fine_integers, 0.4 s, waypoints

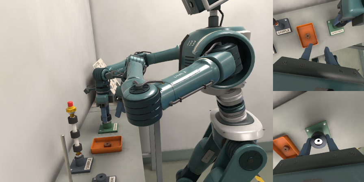R 510 -24 61, 1 0 -100, 2 -100 0, 48. L 407 104 136, 35 -13 -93, -33 -94 0, 42. Base. Camera 235 903 441, 12 -96 -26, -99 -11 -8
50967,-2385,6113,-31383,-239,-87,4783,40680,10406,13621,29734,-5080,5822,4163,0,0,0

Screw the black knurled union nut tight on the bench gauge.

50908,-2480,6108,-28619,13294,170,3798,40680,10406,13621,29733,-5081,5825,4164,-5,1,0
